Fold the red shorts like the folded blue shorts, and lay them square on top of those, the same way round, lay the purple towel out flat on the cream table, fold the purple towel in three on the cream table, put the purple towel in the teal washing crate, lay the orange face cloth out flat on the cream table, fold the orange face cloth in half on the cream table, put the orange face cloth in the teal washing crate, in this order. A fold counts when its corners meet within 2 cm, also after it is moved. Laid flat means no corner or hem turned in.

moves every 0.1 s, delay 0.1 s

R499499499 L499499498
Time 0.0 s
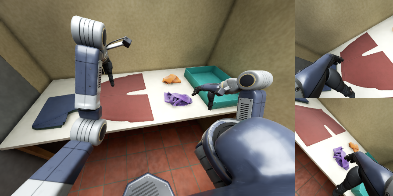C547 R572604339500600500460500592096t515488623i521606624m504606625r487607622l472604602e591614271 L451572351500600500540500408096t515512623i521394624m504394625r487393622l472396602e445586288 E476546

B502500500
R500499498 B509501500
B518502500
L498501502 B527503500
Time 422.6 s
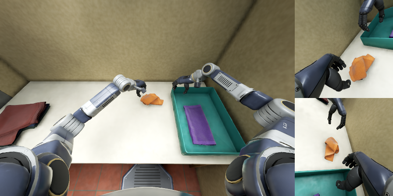C553 R554635367500600500416500555057t515511624i521583625m504582625r487583621l472586609e605577283 L488636367511599503453508412038t515480625i521428626m504427625r487427622l472426609e411606292 E500552

L510506518492499496500i500502500m500501500
L510507519491499495500t501490498i499506499m500503499
L510509519490499495500t500497500i500502500m500501500
L510510517490499495500t500499500i500499500
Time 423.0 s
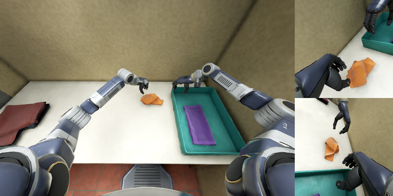C553 R554635367500600500416500555057t515511624i521583625m504582625r487583621l472586609e605577283 L493639374517598490455499411029t516474624i521432625m504430625r487429622l472426609e419601299 E500552

L509512515491499495500
L508514513491499496500
L506515510492498496500
L505516508493498496500
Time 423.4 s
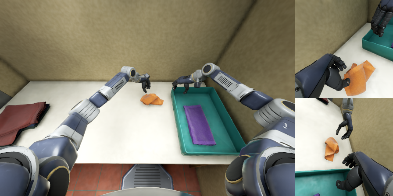C553 R554635367500600500416500555057t515511624i521583625m504582625r487583621l472586609e605577283 L497646380523594476456489411033t515477624i521429625m504429625r487429622l472426609e429598304 E500552

L503515506494499497500
L502512504495500498500
L501509502497500498500
L501506501498499499500
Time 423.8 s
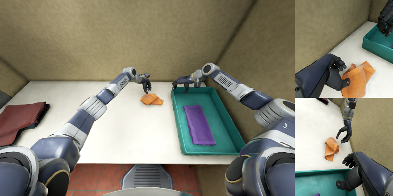C553 R554635367500600500416500555057t515511624i521583625m504582625r487583621l472586609e605577283 L499651382527591469456483412033t515477624i521429625m504429625r487429622l472426609e436596306 E500552

L500503500
hold
hold
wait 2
L498499498
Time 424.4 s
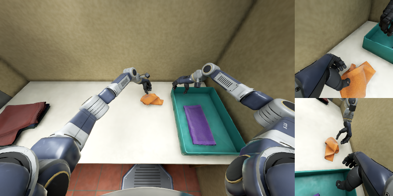C553 R554635367500600500416500555057t515511624i521583625m504582625r487583621l472586609e605577283 L499652382527591468456482412033t515477624i521429625m504429625r487429622l472426609e437596306 E500552

hold
hold
hold
L499501498
L499505497
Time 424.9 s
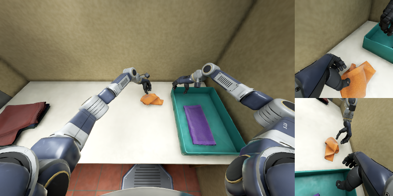C553 R554635367500600500416500555057t515511624i521583625m504582625r487583621l472586609e605577283 L499653382527591468456482412033t515477624i521429625m504429625r487429622l472426609e437596306 E500552

L500508496
L501510496
L501512496
L501512495
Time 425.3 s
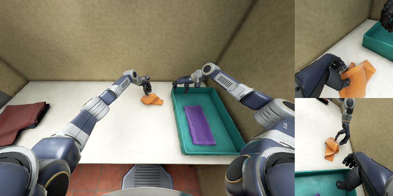C553 R554635367500600500416500555057t515511624i521583625m504582625r487583621l472586609e605577283 L499658381527591468456482412033t515477624i521429625m504429625r487429622l472426609e438598305 E500552

L501508496
L500505497
L499502497
L499500498
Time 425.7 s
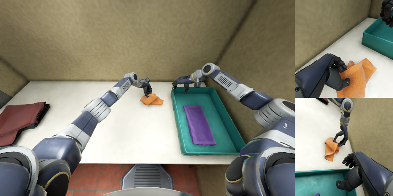C553 R554635367500600500416500555057t515511624i521583625m504582625r487583621l472586609e605577283 L500661380527591468456482412033t515477624i521429625m504429625r487429622l472426609e439599305 E500552

hold
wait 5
L498499497t500496500i500505500m500505500r500506500l500505500
hold
L498499497t500496500i500505500m500505500r500506500l500505500
